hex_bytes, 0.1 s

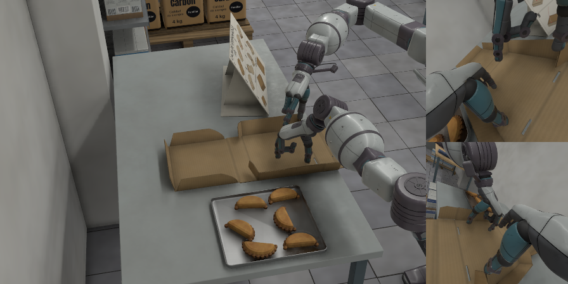R 239 1087 1583, -15 95 -27, -52 -31 -79, 73, tips 21 -6 153, 21 121 155, 9 54 93. L 223 1156 1454, 0 100 0, 96 0 -30, 55, tips 22 -6 155, 22 -108 156, 9 -54 87. Base. Camera 1195, -3 60 80, 100 5 0

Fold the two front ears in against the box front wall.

79E8148408BC7C18E56448038108008008008008008008007EE8197788008008008E57F895A7F87EA6967F77F380087A800800800
